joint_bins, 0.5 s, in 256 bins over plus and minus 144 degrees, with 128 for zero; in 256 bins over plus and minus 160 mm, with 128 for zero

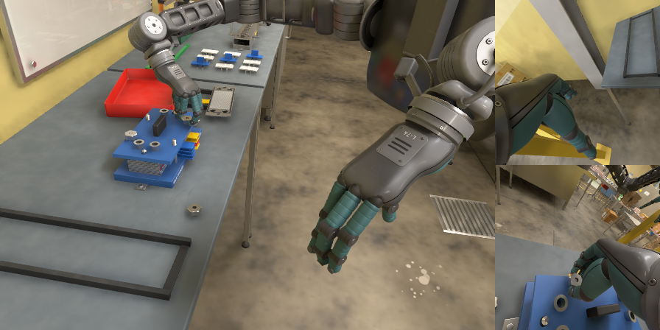R joints 76 74 -81 94 124 -87 -93, 446 -367 90, -1 1 -100, -35 94 2, 22, tips 15 28 124, 24 64 126, 6 65 125, -10 43 56. L joints 59 56 -40 126 57 -98 51, 496 234 228, 0 0 -100, -100 0 0, 96, tips 15 12 123, 21 -106 124, 4 -106 125, -12 -107 122. Torso joints 262. Base. Camera 792 433 533, -46 -69 -56, -85 53 5

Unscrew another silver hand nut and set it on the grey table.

125 136 130 136 127 145 149 94 128 110 131 128 141 129 128 139 130 128 126 131 128 128 128 128 128 128 128 255 128 128 128 128 128 128 128 128 128 128 128 128 128 128 128 128
